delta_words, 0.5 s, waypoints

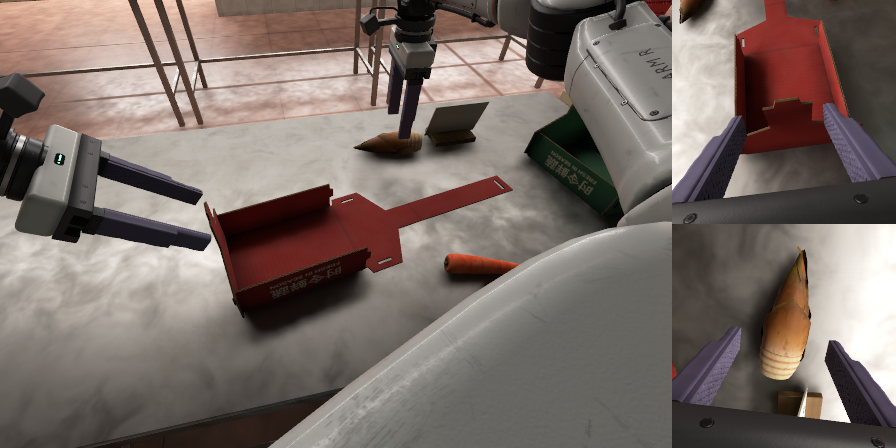R 137 381 636, 0 100 0, -11 0 99, 88. L -193 324 298, 66 70 27, 38 0 -93, 80. Base. Head -35 49. Camera 464, 0 75 66, 100 0 0

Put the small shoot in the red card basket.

R down 70 away 3 cw 2 L right 0 B500500500
